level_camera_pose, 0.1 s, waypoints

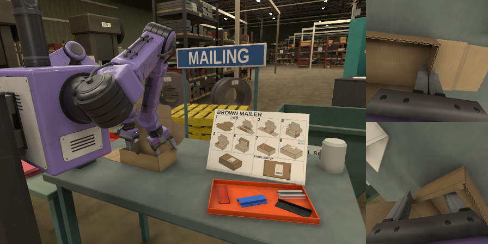R -86 414 979, 33 89 30, -77 44 -46, 71. L -280 443 1084, 0 100 1, -82 0 58, 6. Base. Camera 476, -1 27 96, 100 4 0
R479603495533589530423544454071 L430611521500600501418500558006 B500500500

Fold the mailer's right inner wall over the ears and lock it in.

R477608494535588532435547441070 L429614522500600500418500558000
